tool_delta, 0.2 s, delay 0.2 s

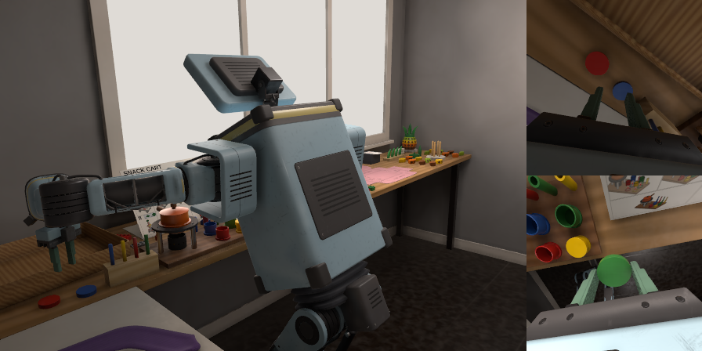R -11 406 1535, 0 100 -1, 70 0 71, 56. L -594 478 1053, 1 100 0, 36 -1 93, 40. Base. Camera 584, -1 22 97, 100 4 0

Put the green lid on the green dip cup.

R500501500500500500496 L499500500500500500500 B504519487
